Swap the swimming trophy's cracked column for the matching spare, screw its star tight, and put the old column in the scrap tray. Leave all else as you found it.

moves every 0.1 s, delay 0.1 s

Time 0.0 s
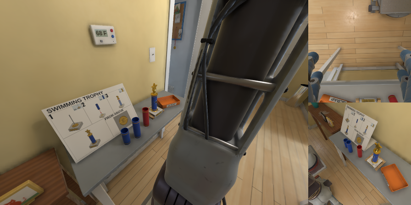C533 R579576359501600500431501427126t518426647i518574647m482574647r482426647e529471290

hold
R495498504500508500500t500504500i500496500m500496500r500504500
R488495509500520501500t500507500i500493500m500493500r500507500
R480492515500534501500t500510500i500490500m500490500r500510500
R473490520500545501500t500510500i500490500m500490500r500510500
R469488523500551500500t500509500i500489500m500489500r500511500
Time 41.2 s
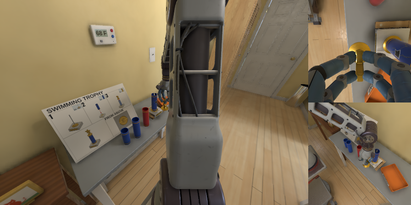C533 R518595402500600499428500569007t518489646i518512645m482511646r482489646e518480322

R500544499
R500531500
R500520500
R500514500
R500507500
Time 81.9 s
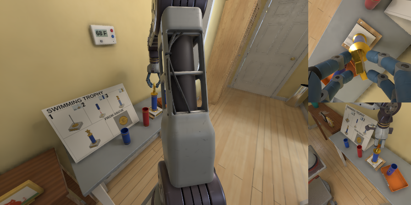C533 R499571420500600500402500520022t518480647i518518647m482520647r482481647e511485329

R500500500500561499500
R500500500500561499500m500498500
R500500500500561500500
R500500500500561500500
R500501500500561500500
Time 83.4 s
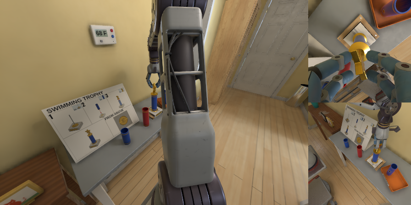C533 R499571420500600500600500509021t518481647i518518647m482519647r482481647e511485329

R500499500500497500500
R500492500500480500500
R500486500500460501500
R500487500500446501500t501500500m500501500
R500492500500441500500
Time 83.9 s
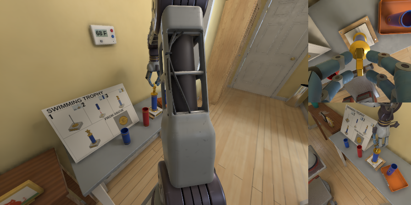C533 R499567420500600500589500546020t518482647i518518647m482518646r482481647e511484328

R500497500500439500500
R500499500500438500500
R500500500500438500500
R500500500500438501500
R500501500500438501500
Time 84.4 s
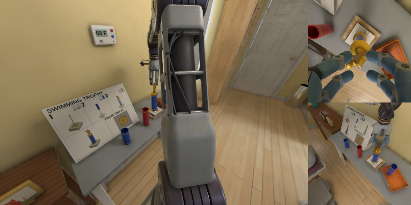C533 R499566420500600500499500600021t519482647i518518647m482519646r482481647e511484328

R500501500500438500500
R500500500500438500500
R500500500500438500500
R500500500500438500500
R500500500500437500500
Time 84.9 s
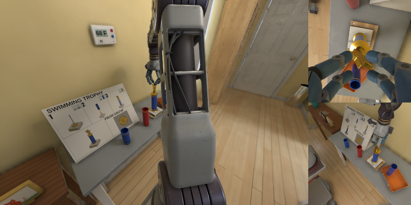C533 R499566420500600500410500543021t519482647i518518647m482519646r482481647e511484328

R500500500500438501500
R500502500500442501500
R500509500500463500500
R500515500500489499500
R500513500500522500500
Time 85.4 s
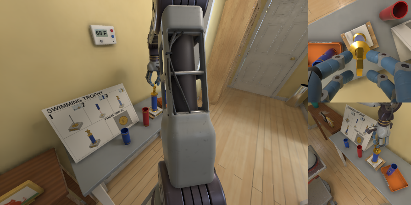C533 R499568420500600500410500457021t519482647i518518647m482519646r482481647e511484328

R500506500500547500500
R500501500500558500500
R500500500500560499500
R500500500500561499500m500499500
R500500500500561500500t499500500
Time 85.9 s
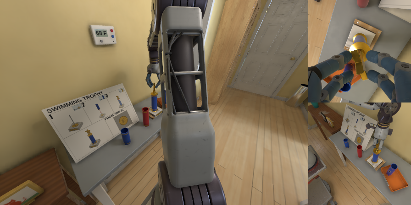C533 R499571420501600500414500551021t519481647i518518647m482520646r482481647e511485329

R500500500500561500500m500498500
R500500500500561500500
R500500500500561500500
R500500500500561500500t500501499m500498500
R500500500500561500500
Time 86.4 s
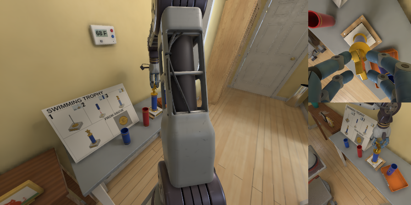C533 R499571420500600500495500600022t518480647i518518647m482520647r482481647e511485329

R500500500500561500500t500502499m500497500
R501500500500560499500t501502500
R500500500499560499500
R500500500500561500500m500498499
R500499500500554500500
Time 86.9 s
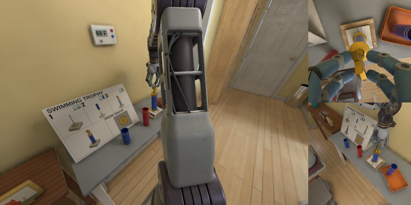C533 R499571420500600499586500550021t519481647i518518647m482519647r482481647e511485329

R500493500500516500500t500502499
R500487500500474500500
R500486500500449500500t500501500m500500499
R500492500500441500500t500499500m500501500
R500497500500439501500
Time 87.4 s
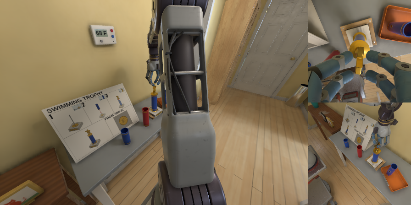C533 R499566420500600500570500572020t519482646i518518647m482518646r482481647e511484328

R500499500500438501500
R500500500500438501500
R500501500500438500500
R500500500500438500500
R500500500500438500500
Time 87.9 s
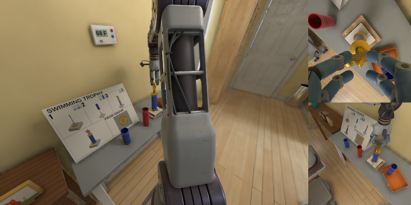C533 R499566420500600500477500597021t519481646i518518647m482518646r482481647e511484328

R500500500500438501500
R500501500500438501500
R500501500500438500500
R500500500500438500500
R500500500500437500500
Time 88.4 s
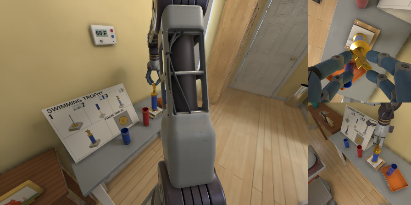C533 R499566420500600500402500521021t519481646i518518647m482518646r482481647e511484328

R500501500500442501500
R500509500500463500500
R500516500500489500500
R499513500500522500500
R500505500500547500500
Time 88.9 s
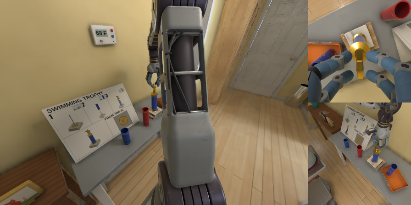C533 R499570420500600500408500461021t519481646i518518647m482518646r482481647e511484329

R500501500500558500500
R500500500500560499500
R500500500500561499500
R500501500500561500500t499500501
R500500500500561500500
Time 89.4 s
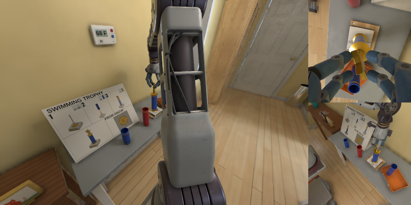C533 R499571420501600500420500560022t519481646i518518647m482519647r482481647e511485329

R500500500500561500500m500499500
R500500500500561500500t500501500
R501500500500561500500
R500500500500561500500
R500501500500561499500t500502499m500498500
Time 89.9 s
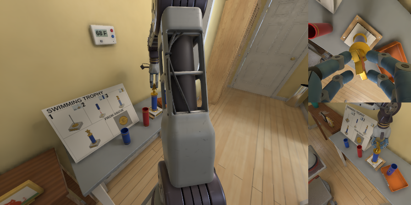C533 R499571420500600500517500599022t518480647i518518647m482520647r482481647e511485329

R500500500500560499500
R500500500500560500500
R500500500500561500500t501502499
R500500500500557500500
R500500500500537500500m500498499
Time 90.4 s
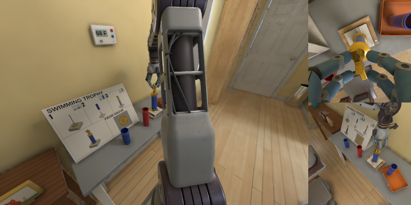C533 R499571420500600500598500521021t519481647i518518647m482519647r482481647e511485329

hold
hold
R500500500500500500500
hold
R500499500500497500500
R500492500500479500500t499501500
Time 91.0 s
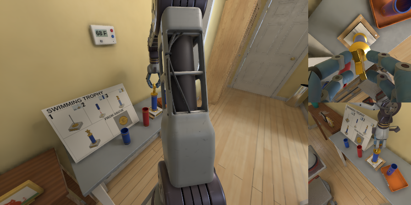C533 R499571420500600500600500509021t519481646i518518647m482519647r482481647e511485329

R500486500500459500500
R500487500500446500500t499500500m500501500
R500492500500441500500t500499500
R500497500500439501500
R500499500500438501500
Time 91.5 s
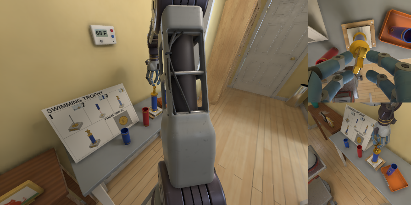C533 R499566420500600500569500572020t518482646i518518647m482518646r482481647e511484328

R500500500500438500500
R500500500500438500500
R500501500500438500500
R500501500500438501500
R500500500500437501500
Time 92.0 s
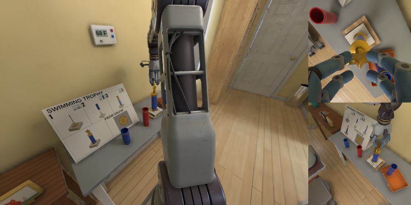C533 R499566420500600500466500594021t518481646i518518647m482519646r482481647e511484328

R500500500500438500500
R500500500500438500500
R500500500500438500500
R500500500500438500500
R500502500500442500500
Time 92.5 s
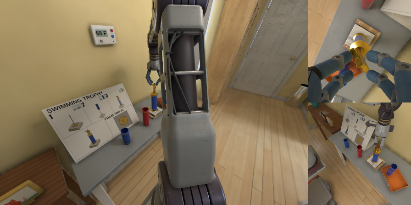C533 R499566420500600500400500509021t518481646i518518647m482519646r482481647e511484328

R500509500500463500500
R500515500500489500500
R500513500500522500500
R500506500500547500500
R500501500500558500500
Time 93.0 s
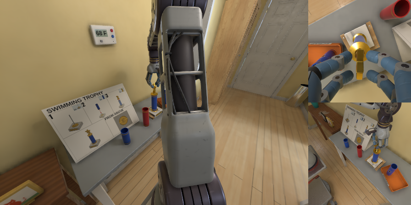C533 R499571420500600500405500468021t518481646i518518647m482519646r482481647e511485329

R500500500500560500500
R500500500500561500500m500499500
R500500500500561499500
R500500500500561499500
R500500500500561500500m500498500
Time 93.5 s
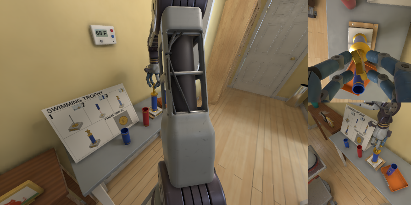C533 R499571420500600500427500568022t518481646i518518647m482520647r482481647e511485329

R500500500500561500500t500501500
R500500500500561500500
R500500500500561500500m500498500
R501500500500561500500m500498500
R500500500500561500500
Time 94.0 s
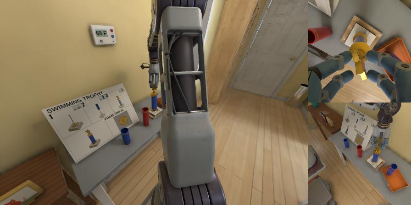C533 R499571420500600500527500596022t518481647i518518647m482520647r482481647e511485329

R500500500500561499500m500498499
R500500500500561499500m500498499
R500499500500553500500
R500493500500516500500t501502500
R500486500500474500500
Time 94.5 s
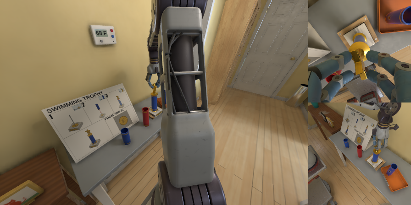C533 R499571420500600500597500523022t518480647i518518647m482519647r482481647e511485329

R500487500500449500500
R500492500500440501500t500499500m500501500
R500497500500438501500
R500499500500438500500t499499500
R500501500500438500500
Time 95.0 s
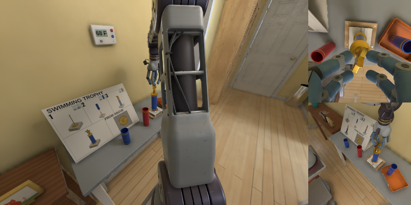C533 R499566420500600500551500586021t519481647i518518647m482518646r482481647e511484328

R500501500500438500500
R500500500500438501500
R500500500500438500500
R500500500500438500500
R500500500500438500500
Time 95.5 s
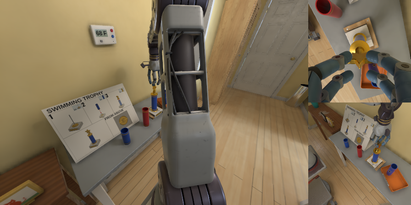C533 R499566420500600500445500584021t518481647i518518647m482519646r482481647e511484328

R500500500500438501500
R500500500500438500500
R500500500500438500500
R500502500500442500500
R500509500500463500500
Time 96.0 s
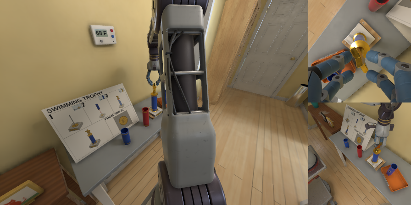C533 R499566420500600500401500487021t518481647i518518647m482519646r482481647e511484328

R500515500500489500500
R500513500500522500500
R500506500500547500500
R500501500500559500500
R500500500500562500500
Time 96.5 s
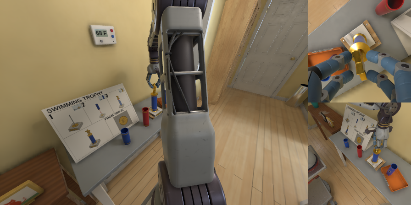C533 R499571420500600500401500487021t518481647i518518647m482519646r482481647e511485329

R500500500500562499500m500499500
R500500500500561499500
R500500500500561500500
R500500500500562500500m500498500
R500500500500562500500
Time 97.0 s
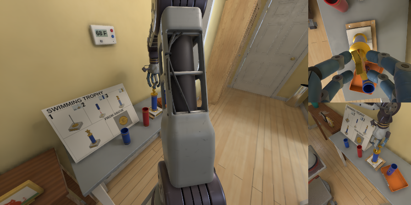C533 R499571420500600500444500583022t518481647i518518647m482520647r482481647e511485329

R500500500500562500500
R501500500500562500500t501501499m500498500
R500501500500562500500
R500500500500561500500m500497499
R500500500500561499500
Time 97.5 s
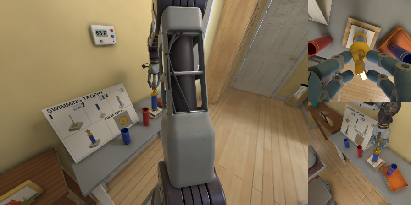C533 R499571420500600500550500586022t519480646i518518647m482519647r482481647e511485329

R500500500500562499500
R500500500500558500500
R500500500500537500500t499502500
R500500500500514500500
hold
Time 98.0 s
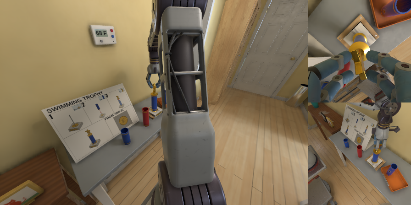C533 R499571420500600500600500507022t519480646i518518647m482518647r482481647e511485329

hold
R500499500500514500500t500501500i500498500m500499500r500502500
R500499500500529500500m500498500
R500499500500536500500t500514495i500481492m500481492r500519492
R500499500500535500500t500526487i500465480m500464480r500535481
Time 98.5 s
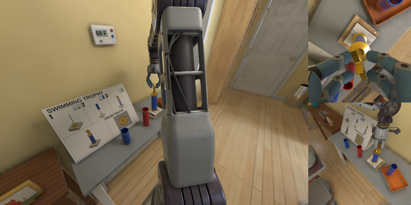C533 R499571420500600500599500485021t518481647i518517647m482519647r482482647e511485329

R500499500500529500500t500532481i500459472m500457471r500541472
R500499500500523500500t500523487i500470481m500467480r500531481
R500499500500520500500t500520490i500475486m500471484r500526485
R500501500499519500500t500515493i500481490m500477488r500519490
R500503500499516499500t500509496i500483491m500480490r500519490
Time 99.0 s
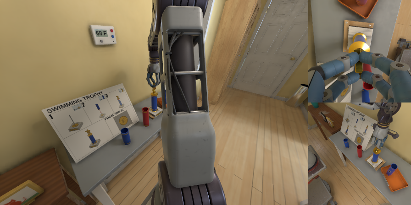C533 R499570420499600500580501440000t518492642i518507643m482509643r482492643e511484329

R500503500500513499500t500506497i500487493m500484492r500514492
R500503500500512500500t500504498i500490495m500488494r500511494
R500503500500511500500t501502499i500493497m500491496r500508496
R500503501499508500500t501501500i500495498m500492497r500506497
R500503501499505500500
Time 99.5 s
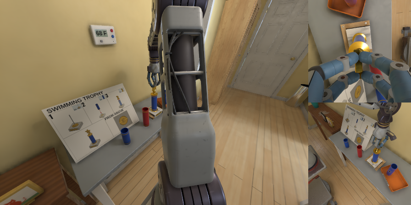C533 R499570420500600501563500422000t518491643i518506643m482510644r482492643e511484329

R500503500500505500500m500491496r500506497
R500504500500504500500
R500504500500504500500t501502500i500497498m500492497r500504498
R500504500499504500500t501501500m500493497
R500504500499504500500i500498499r500503499
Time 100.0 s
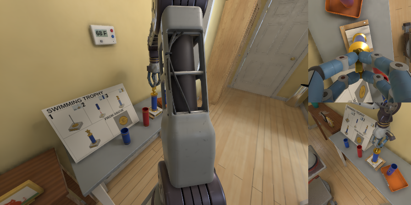C533 R499570420500600501557501418000t518490643i518506643m482511644r482493643e511484329

R500504500499504500500i500499499m500493497
R500504500500504500500
R500504500500504500500
R500504500499504500500i500498499m500491496r500503498
R500504500499505500500
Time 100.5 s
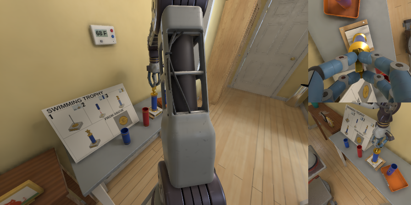C533 R499570420500600501552501414000t518489644i518506642m482512645r482493643e511484329

R501504500499507500500
R501504500499509500500t501504499i500496498m500488495r500505498
R500505500499508500500t501506498i500494497m500486494r500507497
R500505500500506500500t501509496i500492496m500483492r500509495
R501505500499505500500m500482492
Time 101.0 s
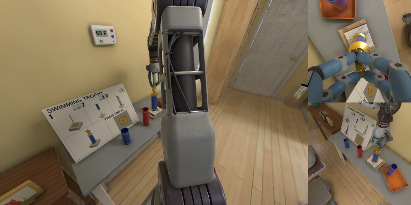C533 R499570420500600500542500409000t517488644i518503641m482514645r482494642e511484329

R500500500500499500500i500496498
Rr500503499
hold
hold
hold
R500500501499493500500t501507497i500500501m500485493r500498501
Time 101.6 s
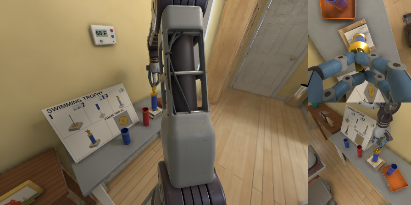C533 R499570420500600501542501409000t518487644i518500640m482513645r482501639e511484328

R500499501499486500500t501488505i500520509m500505503r500478510
R500499501499486500500t500454508i500550512m500541507r500446513
R500498500500490500500t500442504i500569505m500557503r500435507
R500498500500494500500t500450497i500558499m500555498r500443499
R500494500t500475494
